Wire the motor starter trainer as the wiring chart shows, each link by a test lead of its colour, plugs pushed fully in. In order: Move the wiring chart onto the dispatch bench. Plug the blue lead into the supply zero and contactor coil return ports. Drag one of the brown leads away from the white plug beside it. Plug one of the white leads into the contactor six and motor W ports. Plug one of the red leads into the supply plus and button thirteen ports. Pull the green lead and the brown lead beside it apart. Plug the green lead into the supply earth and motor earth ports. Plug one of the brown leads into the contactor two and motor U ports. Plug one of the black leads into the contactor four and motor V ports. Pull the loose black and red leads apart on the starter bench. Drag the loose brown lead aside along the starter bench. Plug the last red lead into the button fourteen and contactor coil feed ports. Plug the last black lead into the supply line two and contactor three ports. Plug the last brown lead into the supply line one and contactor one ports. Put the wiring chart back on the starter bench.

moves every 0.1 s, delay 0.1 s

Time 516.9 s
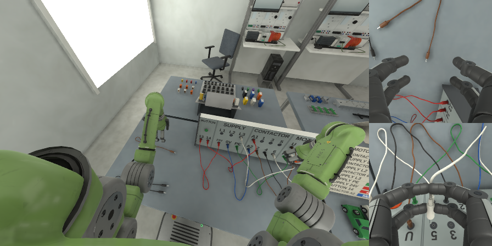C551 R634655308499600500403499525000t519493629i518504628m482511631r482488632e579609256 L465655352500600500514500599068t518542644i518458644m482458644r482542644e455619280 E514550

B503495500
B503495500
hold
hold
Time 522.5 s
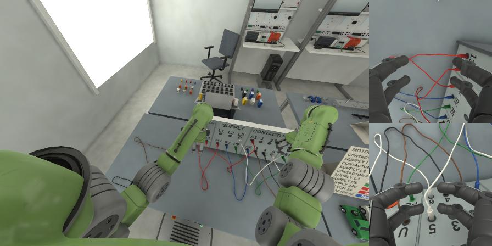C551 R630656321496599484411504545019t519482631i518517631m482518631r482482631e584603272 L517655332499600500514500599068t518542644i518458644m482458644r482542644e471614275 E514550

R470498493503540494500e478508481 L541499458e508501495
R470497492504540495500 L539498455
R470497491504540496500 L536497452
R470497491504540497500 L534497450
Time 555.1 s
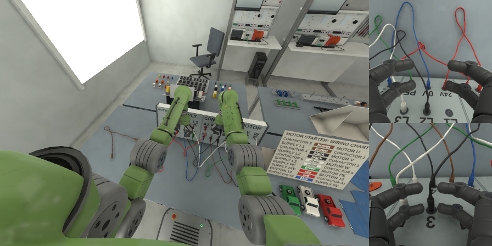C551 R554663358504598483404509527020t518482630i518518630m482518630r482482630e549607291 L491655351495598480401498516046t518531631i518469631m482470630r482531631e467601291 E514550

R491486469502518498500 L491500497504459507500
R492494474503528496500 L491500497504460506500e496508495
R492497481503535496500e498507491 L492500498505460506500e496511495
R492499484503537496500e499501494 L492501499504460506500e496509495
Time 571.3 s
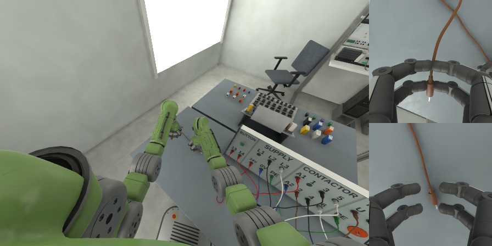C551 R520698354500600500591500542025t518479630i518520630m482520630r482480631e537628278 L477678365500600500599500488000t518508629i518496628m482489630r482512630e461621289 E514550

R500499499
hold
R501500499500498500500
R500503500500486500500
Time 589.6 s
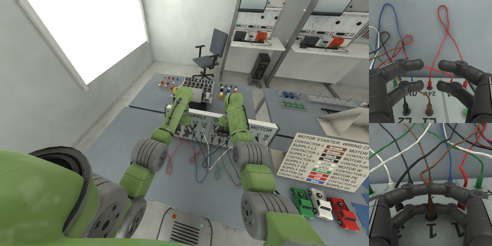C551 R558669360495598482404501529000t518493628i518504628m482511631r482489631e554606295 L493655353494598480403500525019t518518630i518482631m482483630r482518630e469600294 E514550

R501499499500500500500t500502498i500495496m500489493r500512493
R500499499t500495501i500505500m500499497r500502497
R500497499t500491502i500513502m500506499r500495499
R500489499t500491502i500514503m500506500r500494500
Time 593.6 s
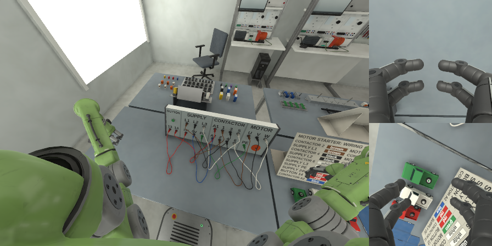C551 R653654281498600495483504599072t519454647i518542647m482542647r482457647e588607248 L397654340500600500403500525019t518518630i518482631m482483630r482518630e436616278 E514550

R553497460502517498500t500501500i500501500m500501500r500499500
R553498460502517498500i500507501m500507501r500493501
R553498461502518497500
R549498464502517497500r500496500
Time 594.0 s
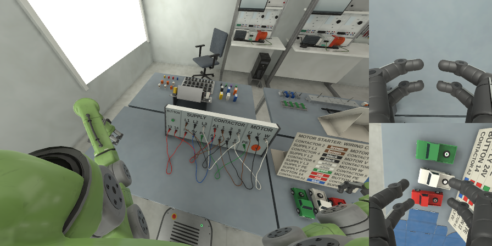C551 R675654265498600498509502600065t519458647i518539647m482539646r482461646e604604244 L397653340500600500403500525019t518518630i518482631m482483630r482518630e436615278 E514550

R531497477501511498500
hold
R500498499
hold
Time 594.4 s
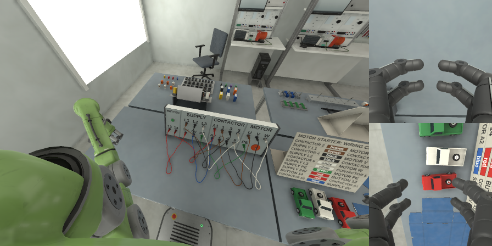C551 R688653255499600500525500597069t519457647i518542647m482543647r482457647e613600240 L396653340500600500403500525019t518518630i518482631m482483630r482518630e435615278 E514550

hold
L499500499
hold
R499499500 L499500499
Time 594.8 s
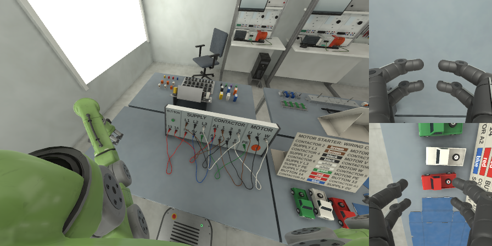C551 R689653255500600500525500597069t519457647i518542647m482543647r482457647e614601240 L397653340500600500403500525019t518518630i518482631m482483630r482518630e436615278 E514550

R498499500
hold
hold
hold
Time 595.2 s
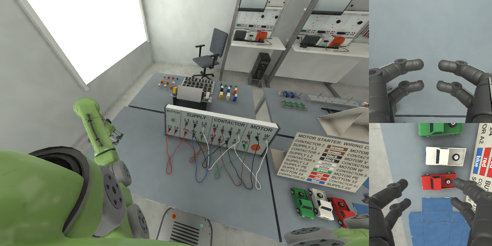C551 R688653255500600500525500597069t519457647i518542647m482543647r482457647e613601240 L396653340500600500403500525019t518518630i518482631m482483630r482518630e435615278 E514550

B503497500
B513490499
B526481499
B537473499
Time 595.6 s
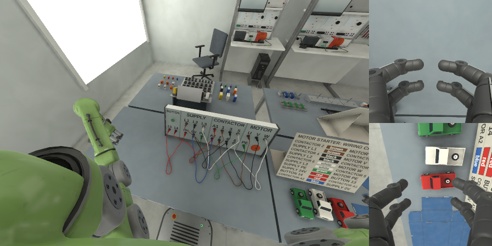C551 R689652256500600500525500597069t519457647i518542647m482543647r482457647e615601242 L397654340500600500403500525019t518518630i518482631m482483630r482518630e437616279 E514550

B542469499
B542469498
B536473498
B526481499
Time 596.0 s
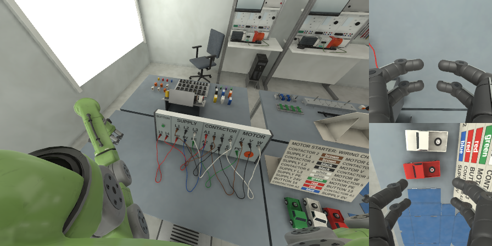C551 R688654255500600500525500597070t519457647i518542647m482543647r482457647e613601239 L396653340500600500403500525019t518518630i518482631m482483630r482518630e435615277 E514550

B512491500
hold
hold
hold
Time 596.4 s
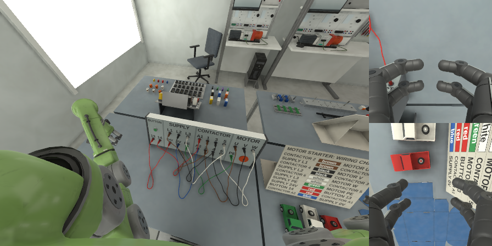C551 R687653254500600500525500597070t519457647i518542647m482543647r482457647e610601238 L395653338499600500403499525019t518518630i518482631m482483630r482518630e433615276 E514550

hold
hold
hold
hold
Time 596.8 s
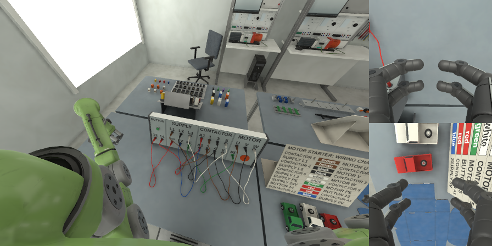C551 R689653255500600500525500597070t519457647i518542647m482543647r482457647e614601241 L397654340500600500403500525019t518518630i518482631m482483630r482518630e436615279 E514550

hold
hold
hold
R491486517 L519502512
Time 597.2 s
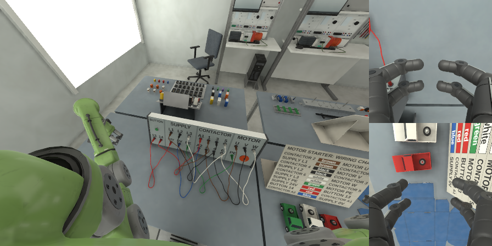C551 R688653255500600500525500597070t519457647i518542647m482543647r482457647e613601240 L396653340500600500403500525019t518518630i518482631m482483630r482518630e435615278 E514550

R484474535 L540503525
R481467543 L549503530
R480467543 L548503530
R479465542 L547503529
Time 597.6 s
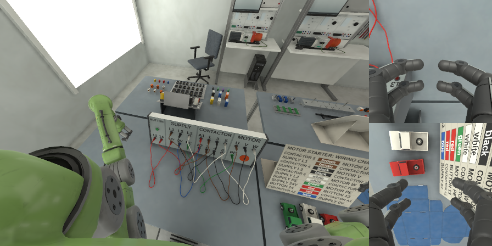C551 R683645266500600500525500597070t519457647i518542647m482543647r482457647e611598245 L410654348499600500403499525019t518518630i518482631m482483630r482518630e439615281 E514550

R478465541 L543503525
R481468543 L527501515
R485474546 L510500505
R493484546
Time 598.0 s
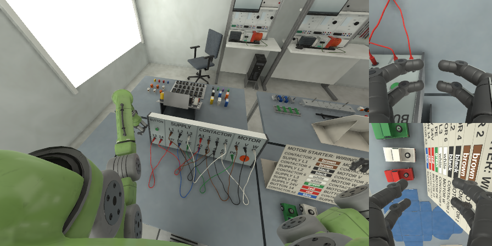C551 R676631284500600500525500597070t519457647i518542647m482543647r482457647e608590254 L427656358499600500403499525019t518518630i518482631m482483630r482518630e444614285 E514550

R500494545 L499500499
R506501544e511488527 L499500499500500499500
R508505541501499499500 L499500499
R505504526
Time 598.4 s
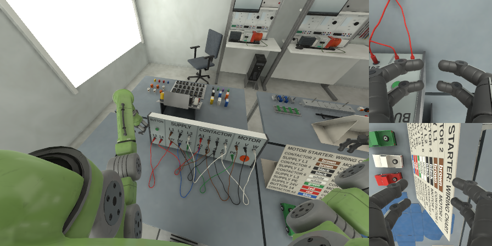C551 R675628303499600499525501597070t519457647i518542647m482543647r482457647e612584265 L427656358500600500403500525019t518518630i518482631m482483630r482518630e444614286 E514550

R501501509
hold
hold
hold
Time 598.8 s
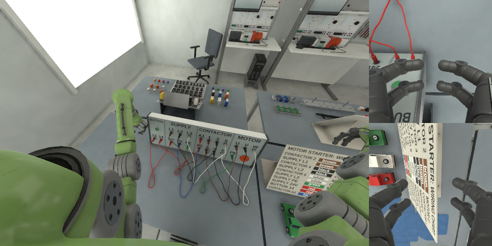C551 R677629310500600500524500597070t519457647i518542647m482543647r482457647e613582269 L427655358500600500403500525019t518518630i518482631m482483630r482518630e444613285 E514550

hold
hold
L499500501
hold
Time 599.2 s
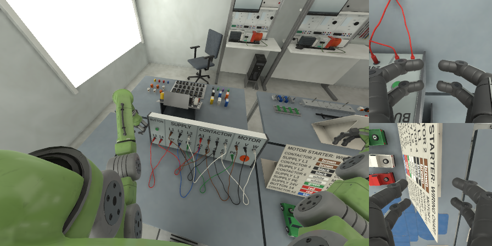C551 R677629310500600500524500597070t519457647i518542647m482543647r482457647e613582269 L427655358500600500403500525019t518518630i518482631m482483630r482518630e444614286 E514550

hold
hold
R499510498
R500521499
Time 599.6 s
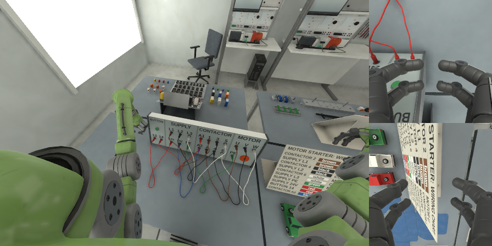C551 R677629310500600500524500597070t519457647i518542647m482543647r482457647e613582269 L427655358500600500403500525019t518518630i518482631m482483630r482518630e444613286 E514550

R500527499500501500500
R500526500
R499522499
R499516499
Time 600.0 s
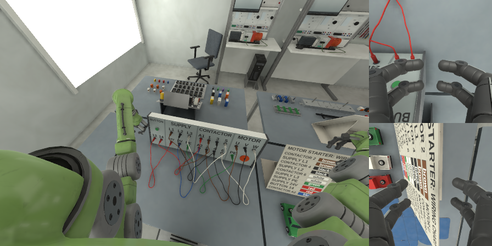C551 R677639310500600500525500597070t519457647i518542647m482543647r482457647e613588269 L427655358500600500403500525019t518518630i518482631m482483630r482518630e444613286 E514550

R499513498
R498513498
R498507499
hold
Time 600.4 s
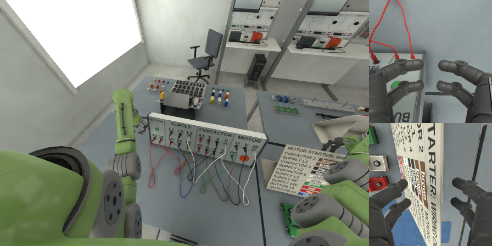C551 R678646310500600500525500597070t519457647i518542647m482543647r482457647e613592269 L427655358500600500403500525019t518518630i518482631m482483630r482518630e444613286 E514550

L499500499
R498499499
Rt500503500i500498500m500497500r500503500
Rt500505500i500495500m500495500r500505500
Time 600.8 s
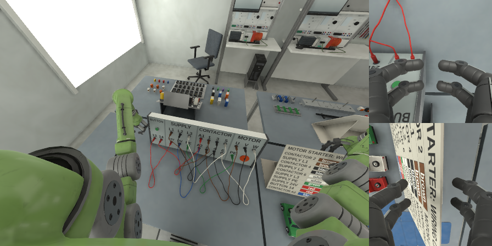C551 R677647310500600500525500597070t519457647i518542647m482543647r482457647e613593268 L427655358500600500403500525019t518518630i518482631m482483630r482518630e444613286 E514550

Rt500505500r500505500
Rt500505500i500495500m500495500r500505500
Rt500505500i500495500m500495500r500505500
Rt500505500i500495500m500495500r500505500
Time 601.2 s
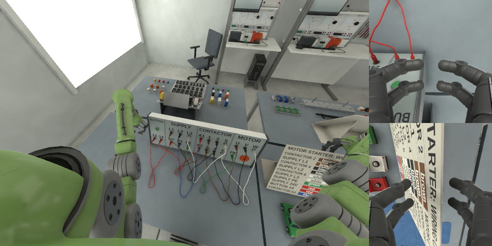C551 R677647310500600500525500597058t519463647i518537647m482537647r482463647e613593268 L427655358500600500403500525019t518518630i518482631m482483630r482518630e444613286 E514550

Rt500505500i500495500m500495500r500505500
Rt500506500i500495500m500495500r500505500
Rt500506500i500494500m500495500r500505500
Rt500506500i500494500m500494500r500505500
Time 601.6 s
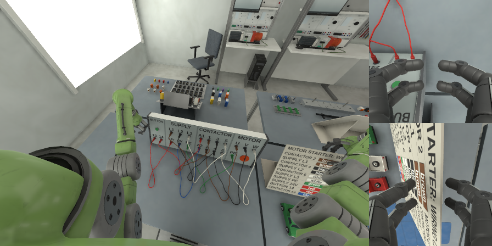C551 R677647310500600500525500597045t519470647i518531647m482531647r482469647e613593268 L427655358500600500403500525019t518518630i518482631m482483630r482518630e444613286 E514550

Rt500506500i500494500m500494500r500505500
Rt500506500i500494500m500494500r500505500
Rt500506500i500494500m500494500r500505500
Rt500506500i500494500m500494500r500505500
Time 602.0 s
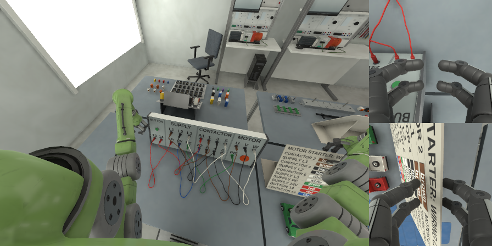C551 R677647310500600500525500597030t519478647i518524647m482524647r482475647e613593268 L427655358500600500403500525019t518518630i518482631m482483630r482518630e444613286 E514550

Rt500506500i500494500m500494500r500505500
Rt500506500i500494500m500494500r500505500
Rt500506500i500494500m500494500r500505500
Rt500506500i500494500m500494500r500505500
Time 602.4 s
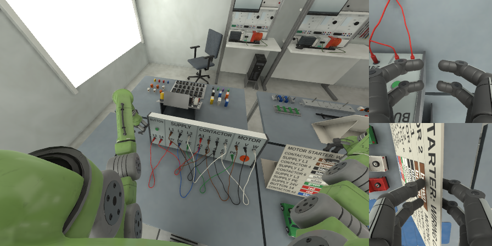C551 R677647310500600500525500597015t519486647i518517647m482517647r482481647e613593268 L427655358500600500403500525019t518518630i518482631m482483630r482518630e444613286 E514550

Rt500501500i500494500m500494500r500505500
Rt500499499i500494499m500494499r500505500
Ri500494499m500494499r500505500
Ri500494500m500494500r500505500
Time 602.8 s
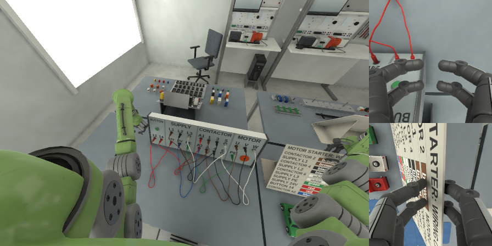C551 R677647310500600500525500597006t519487647i518510647m482510647r482487647e613593269 L427655358500600500403500525019t518518630i518482631m482483630r482518630e444613286 E514550

Ri500495500r500505500
Rt500501500i500498499m500499499r500502499
Rt500512495i500483490m500483490r500518491
Rt500522488i500469479m500469479r500532480
Rt500528483i500461470m500461470r500540471
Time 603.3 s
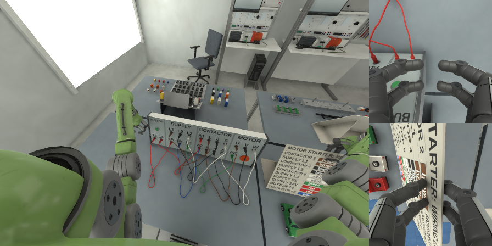C551 R677647310500600500525500597001t519489646i518506646m482507646r482490646e613593268 L427655358500600500403500525019t518518630i518482631m482483630r482518630e444613286 E514550

Rt500525485i500461470
hold
Rt500523486
hold
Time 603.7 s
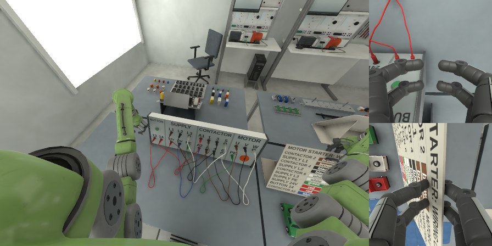C551 R677647310500600499525501597000t519492644i518505646m482506646r482491646e613593269 L427655358500600500403500525019t518518630i518482631m482483630r482518630e444613286 E514550

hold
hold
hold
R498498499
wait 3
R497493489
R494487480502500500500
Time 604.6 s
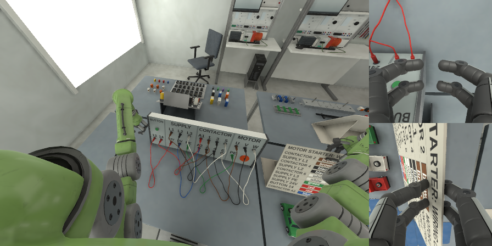C551 R677646310500600499525501597000t519492644i518505646m482506646r482491646e613593269 L427655358500600500403500525019t518518630i518482631m482483630r482518630e444613286 E514550

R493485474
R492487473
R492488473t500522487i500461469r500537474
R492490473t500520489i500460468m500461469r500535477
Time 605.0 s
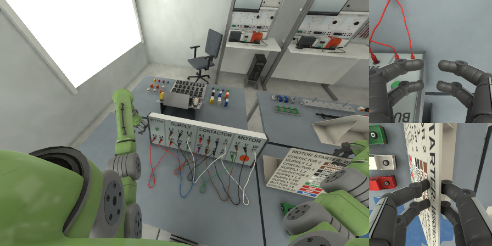C551 R675641301500600501525499597000t519494643i518506646m482506646r482493644e610596263 L427655358500600500403500525019t518518630i518482631m482483630r482518630e444613286 E514550

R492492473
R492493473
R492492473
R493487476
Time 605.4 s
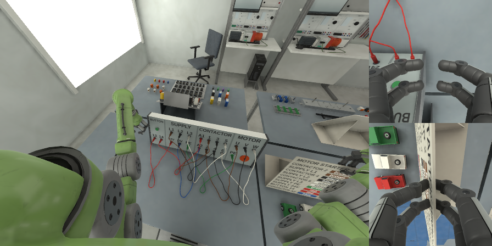C551 R672638291501600501525499597000t519493644i518505646m482506646r482494644e606598256 L427655358500600500403500525019t518518630i518482631m482483630r482518630e444613286 E514550

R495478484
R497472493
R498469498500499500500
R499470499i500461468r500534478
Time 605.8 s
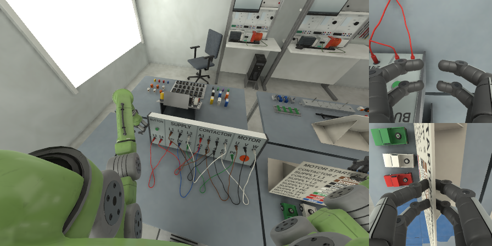C551 R671631284500600501525499597000t519493644i518505646m482506646r482494644e604594253 L427655358500600500403500525019t518518630i518482631m482483630r482518630e444614286 E514550

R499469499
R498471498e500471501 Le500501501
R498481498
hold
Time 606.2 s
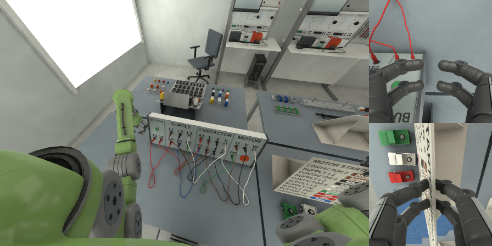C551 R671620284500600501524499597000t518493644i518505646m482506646r482494644e604584253 L427656358500600500403500525019t518518630i518482631m482483630r482518630e443614286 E514550

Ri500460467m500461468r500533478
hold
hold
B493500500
